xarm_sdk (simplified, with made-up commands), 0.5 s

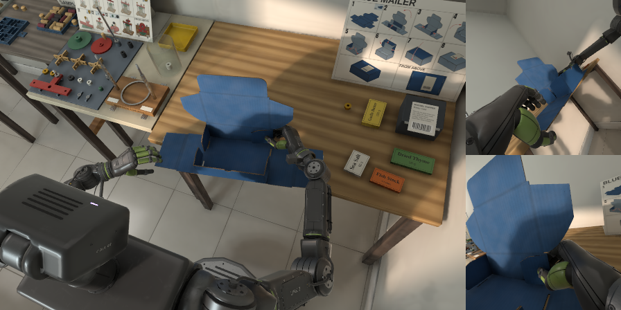R 584 -97 925, 4 86 -51, 93 15 34, 0, tips 17 47 120, 18 62 124, 3 57 123, -12 55 121, -28 60 109. L 373 245 907, 49 -56 -67, -43 51 -74, 58, tips 15 -10 124, 21 -83 125, 4 -83 125, -13 -84 121, -28 -86 109. Base. Camera 50 -325 1866, 40 29 -87, 37 -92 -14
right.set_servo_cartesian([584.0, -97.4, 925.1, 146.7, -52.3, 126.8])
right.set_gripper_position(0)
right.move_thumb(17.4, 46.7, 120.5)
right.move_index(18.0, 61.6, 123.8)
right.move_middle(2.8, 56.6, 123.2)
right.move_ring(-12.3, 55.0, 120.9)
right.move_little(-28.1, 59.7, 108.9)
left.set_servo_cartesian([372.9, 245.1, 907.1, -132.0, 0.7, -139.1])
left.set_gripper_position(517)
left.move_thumb(14.7, -9.9, 124.4)
left.move_index(21.1, -83.3, 125.4)
left.move_middle(4.0, -83.3, 125.2)
left.move_ring(-12.6, -83.8, 121.4)
left.move_little(-27.8, -86.1, 109.2)
base.move(0.0, 0.0, 0.0)

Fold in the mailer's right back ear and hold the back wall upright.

right.set_servo_cartesian([580.1, -99.3, 920.4, 147.4, -52.1, 126.2])
right.move_thumb(12.1, 70.0, 106.8)
right.move_index(20.1, 38.1, 112.3)
right.move_middle(4.6, 44.1, 116.6)
right.move_ring(-12.3, 55.2, 121.0)
right.move_little(-28.0, 59.7, 108.9)
left.set_servo_cartesian([364.3, 250.3, 825.1, -116.5, 0.2, -124.4])
left.set_gripper_position(471)
left.move_thumb(14.8, -9.8, 124.4)
left.move_index(21.0, -83.3, 125.2)
left.move_middle(3.9, -83.5, 125.2)
left.move_ring(-12.6, -84.4, 121.4)
left.move_little(-27.6, -86.0, 109.3)
base.move(-0.1, -0.1, 0.0)
